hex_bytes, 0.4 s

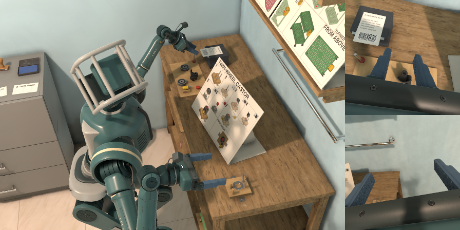R 75 1009 830, 95 17 26, 29 -13 -95, 110. L 48 1254 1832, 73 66 18, 20 5 -98, 41. Base. Camera 1436, -4 68 73, 100 5 0

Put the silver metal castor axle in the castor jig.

8008008008008008000006D9482A719536C25DBB45800800800
